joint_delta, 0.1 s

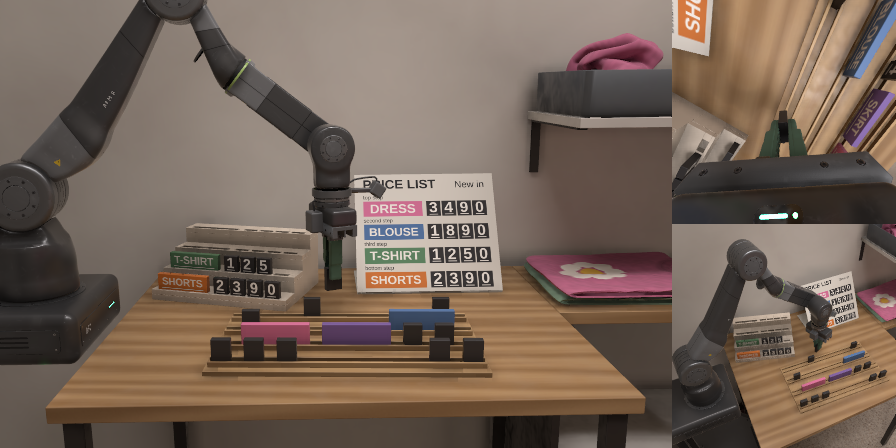R joints -7 46 82 0 52 -16, 593 -3 895, 0 0 -100, 38 -92 0, 11. Torso joints 465. Base. Camera 572 -1167 1225, 2 98 -20, 100 -3 -1

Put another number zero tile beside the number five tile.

R485483515501503347489 B500500500
